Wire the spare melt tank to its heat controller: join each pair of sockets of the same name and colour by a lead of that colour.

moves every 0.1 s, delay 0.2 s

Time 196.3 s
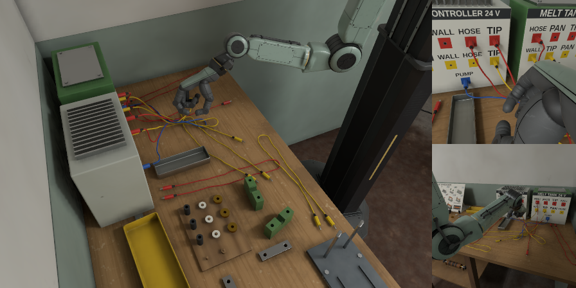C548 R480671438495585448400500509006t522539629i524574631m508553590r486549580e598634470

R514509504500482499500
R514509504500482500500
R514509504500482500500
R516510505500482499500
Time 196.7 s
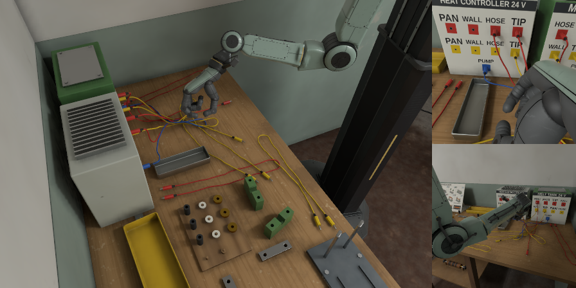C548 R486676439510585448402500481006t522539629i524574631m508553590r486549580e596633472

R518511505500482499500
R521513506500482500500
R523514506500482500500
R525515507500482499500
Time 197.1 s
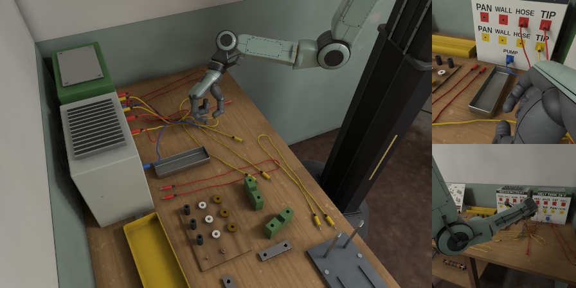C548 R495680442524585453411500455006t522539629i524574631m508553590r486549580e591633473

R525515507500482499500
R523514506500484500500
R519512505500487500500
R514509503501491499500
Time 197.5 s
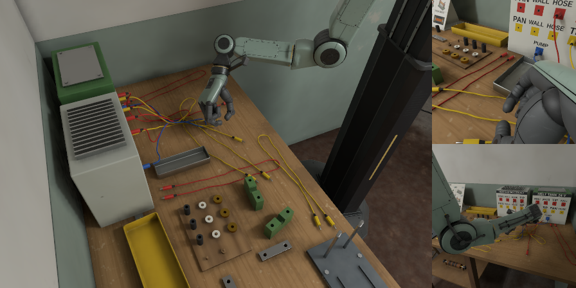C548 R506687445536585461426500432006t522539629i524574631m508553590r486549580e589632475

R509505502501494499500
R504502501
hold
hold
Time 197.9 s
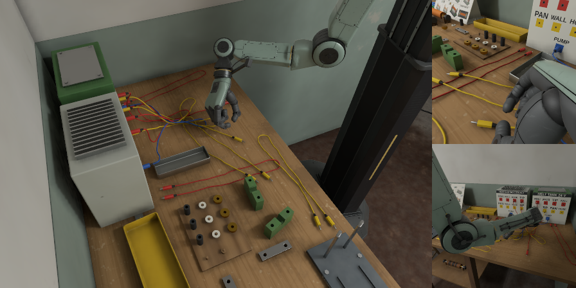C548 R512690447540585466436500423006t522539629i524574631m508553590r486549580e588632475

hold
hold
hold
R499500500
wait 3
R503503496501498502500
